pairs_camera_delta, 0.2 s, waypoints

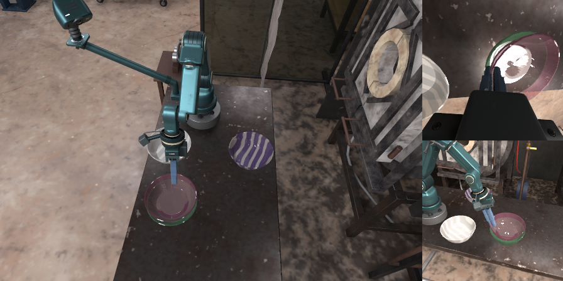R -116 122 857, -4 84 54, 5 54 -84, 3. Camera 1480, 1 -59 -80

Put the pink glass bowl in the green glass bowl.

position x=+0 y=+1 z=+0 grip=+27
